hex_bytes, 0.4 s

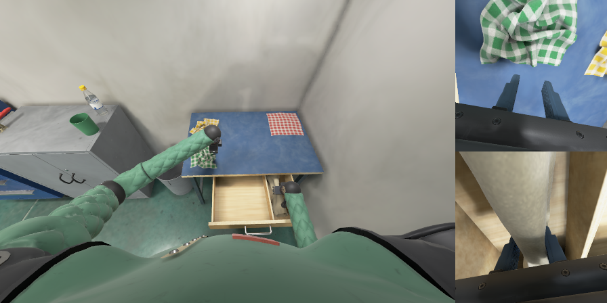R 326 950 371, -3 94 34, -100 -2 -3, 35. L -78 756 563, -1 97 26, -1 -26 97, 37. Base. Camera 1654, 0 81 58, 100 0 0

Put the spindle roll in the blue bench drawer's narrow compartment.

7F47FC7C58017F8800B937FA7FA7F8800800800AA4800800800
